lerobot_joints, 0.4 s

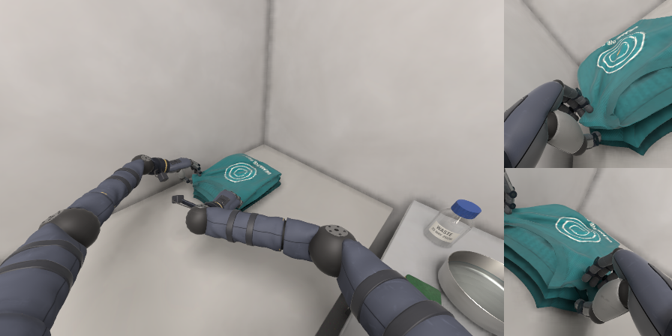R joints 67 -15 -91 66 11 -90 109, 587 176 882, 37 8 -92, 88 -35 32, 29, tips 15 25 125, 21 69 125, 4 69 125, -13 69 121, -28 71 109. L joints 64 39 -57 36 120 -49 -68, 740 359 884, 27 -25 -93, -75 56 -36, 31, tips 15 -24 125, 20 -71 125, 4 -70 125, -12 -70 122, -27 -72 109. Torso joints 678. Base. Head 8 36. Camera 137 13 1406, 80 11 -59, 14 -99 0
{"right_j1.pos": 67.4, "right_j2.pos": -15.0, "right_j3.pos": -91.4, "right_j4.pos": 66.4, "right_j5.pos": 11.2, "right_j6.pos": -89.8, "right_j7.pos": 108.9, "right_grip.pos": 30, "right_thumb_x.pos": 14.6, "right_thumb_y.pos": 24.9, "right_thumb_z.pos": 124.6, "right_index_x.pos": 20.8, "right_index_y.pos": 69.0, "right_index_z.pos": 125.4, "right_middle_x.pos": 4.0, "right_middle_y.pos": 69.0, "right_middle_z.pos": 125.5, "right_ring_x.pos": -12.9, "right_ring_y.pos": 69.4, "right_ring_z.pos": 121.5, "right_little_x.pos": -27.9, "right_little_y.pos": 71.4, "right_little_z.pos": 109.0, "left_j1.pos": 64.4, "left_j2.pos": 38.9, "left_j3.pos": -57.3, "left_j4.pos": 35.8, "left_j5.pos": 119.5, "left_j6.pos": -49.2, "left_j7.pos": -67.9, "left_grip.pos": 32, "left_thumb_x.pos": 14.9, "left_thumb_y.pos": -24.4, "left_thumb_z.pos": 124.8, "left_index_x.pos": 20.3, "left_index_y.pos": -70.9, "left_index_z.pos": 124.8, "left_middle_x.pos": 3.7, "left_middle_y.pos": -69.8, "left_middle_z.pos": 125.5, "left_ring_x.pos": -12.3, "left_ring_y.pos": -69.7, "left_ring_z.pos": 121.8, "left_little_x.pos": -27.2, "left_little_y.pos": -71.5, "left_little_z.pos": 109.4, "t1.pos": 678.4, "forward.pos": 0.0, "left.pos": 0.0, "turn_left.pos": 0.0, "pan.pos": 8.0, "tilt.pos": 36.0}

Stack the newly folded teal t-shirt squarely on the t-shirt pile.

{"right_j1.pos": 67.2, "right_j2.pos": -15.0, "right_j3.pos": -89.9, "right_j4.pos": 66.5, "right_j5.pos": 13.0, "right_j6.pos": -90.0, "right_j7.pos": 107.8, "right_grip.pos": 42, "right_thumb_x.pos": 14.5, "right_thumb_y.pos": 19.8, "right_thumb_z.pos": 124.6, "right_index_x.pos": 20.9, "right_index_y.pos": 74.8, "right_index_z.pos": 125.3, "right_middle_x.pos": 4.0, "right_middle_y.pos": 74.4, "right_middle_z.pos": 125.5, "right_ring_x.pos": -13.0, "right_ring_y.pos": 74.0, "right_ring_z.pos": 121.6, "right_little_x.pos": -27.9, "right_little_y.pos": 76.0, "right_little_z.pos": 109.0, "left_j1.pos": 65.4, "left_j2.pos": 39.7, "left_j3.pos": -59.4, "left_j4.pos": 37.1, "left_j5.pos": 117.3, "left_j6.pos": -49.8, "left_j7.pos": -64.4, "left_grip.pos": 43, "left_thumb_x.pos": 14.9, "left_thumb_y.pos": -18.4, "left_thumb_z.pos": 124.8, "left_index_x.pos": 21.0, "left_index_y.pos": -74.4, "left_index_z.pos": 125.6, "left_middle_x.pos": 3.7, "left_middle_y.pos": -75.5, "left_middle_z.pos": 125.5, "left_ring_x.pos": -12.3, "left_ring_y.pos": -74.5, "left_ring_z.pos": 121.8, "left_little_x.pos": -27.2, "left_little_y.pos": -76.4, "left_little_z.pos": 109.4, "t1.pos": 678.4, "forward.pos": 0.0, "left.pos": 0.0, "turn_left.pos": 0.0, "pan.pos": 7.9, "tilt.pos": 36.0}
